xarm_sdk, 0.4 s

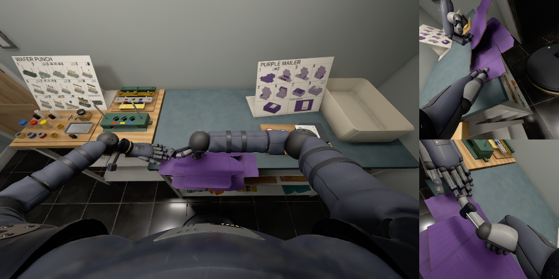R 411 61 931, -25 -9 -96, 90 34 -26, 0, tips 115 44 45, 19 36 106, 5 38 105, -9 36 102, -29 43 103. L 422 301 876, 1 7 -100, -17 98 6, 30, tips 56 -104 74, 26 -144 97, 5 -153 102, -17 -144 98, -40 -122 85. Base. Head 0 57. Camera 118 -2 1548, 55 0 -84, 0 -100 0
right.set_servo_cartesian([411.3, 60.6, 931.3, -164.7, 0.1, 110.6])
right.set_gripper_position(0)
right.move_thumb(115.3, 44.4, 44.7)
right.move_index(19.0, 36.0, 106.0)
right.move_middle(5.3, 37.7, 105.2)
right.move_ring(-9.4, 36.1, 101.7)
right.move_little(-29.0, 42.5, 102.6)
left.set_servo_cartesian([422.4, 300.6, 876.4, 176.4, 1.4, -170.4])
left.set_gripper_position(262)
left.move_thumb(55.5, -103.9, 74.5)
left.move_index(26.5, -143.6, 96.8)
left.move_middle(4.7, -153.4, 101.9)
left.move_ring(-17.3, -144.4, 97.8)
left.move_little(-39.7, -122.5, 85.2)
base.move(0.0, 0.0, 0.0)
head.move(-0.1, 57.1)

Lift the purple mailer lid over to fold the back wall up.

right.set_servo_cartesian([408.7, 62.2, 907.6, -164.8, 0.2, 110.6])
right.move_thumb(115.4, 44.3, 44.6)
right.move_index(20.0, 34.4, 106.9)
right.move_middle(5.3, 37.8, 105.3)
right.move_ring(-9.9, 35.6, 101.5)
right.move_little(-27.7, 40.9, 100.0)
left.set_servo_cartesian([419.1, 307.0, 865.0, 172.2, 0.4, -170.3])
left.set_gripper_position(129)
left.move_thumb(55.7, -104.2, 74.6)
left.move_index(26.4, -143.6, 96.9)
left.move_middle(3.4, -128.7, 121.8)
left.move_ring(-17.1, -143.9, 98.4)
left.move_little(-39.7, -122.4, 85.8)
base.move(-0.2, 0.0, 0.0)
